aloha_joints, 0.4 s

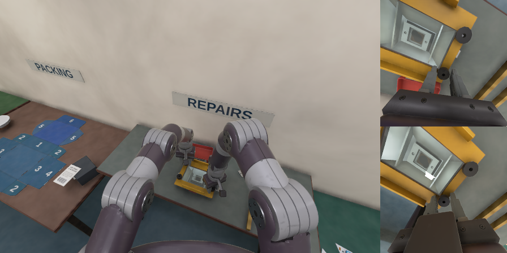R joints -15 38 31 95 0 14 -11, 419 -95 1051, 2 0 -100, 43 -90 0, 33. L joints -17 64 16 56 -1 44 11, 562 41 1051, 1 0 -100, 11 99 1, 33. Torso joints 956. Base. Camera 27 2 1836, 72 2 -69, 3 -100 0
[-0.291, 1.112, 0.277, 0.975, -0.011, 0.768, 0.187, 0.35, -0.257, 0.669, 0.544, 1.661, -0.001, 0.248, -0.190, 0.35, 0.956, 0.000, 0.000, 0.000]

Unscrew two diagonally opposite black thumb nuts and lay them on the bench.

[-0.290, 1.113, 0.277, 0.971, -0.009, 0.771, -0.774, 0.35, -0.255, 0.670, 0.541, 1.658, 0.016, 0.256, 0.752, 0.35, 0.956, 0.000, 0.000, 0.000]
